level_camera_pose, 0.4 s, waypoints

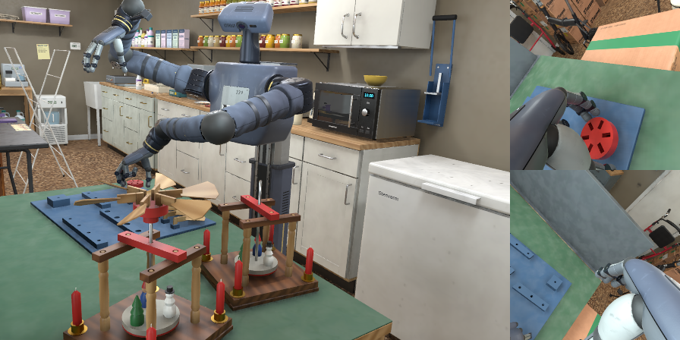R -461 54 1428, 0 100 0, -66 0 -75, 96, tips 15 -12 123, 21 106 124, 4 106 125, -13 107 122, -28 104 102. L -386 432 1453, 0 100 0, 100 0 2, 67, tips 15 -5 125, 24 -87 126, 7 -87 125, -10 -40 66, -22 -39 59. Base. Camera 466, 1 24 97, 100 -5 0
R385514607500600500434500425096t500500500i500500500m500500500r500500500l500500500 L403608613500600500600500502067t500500500i500500500m500500500r500500500l500500500 B500500500

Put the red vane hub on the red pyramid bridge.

L403608613500600500600500502057t500496500i500505500m500508500
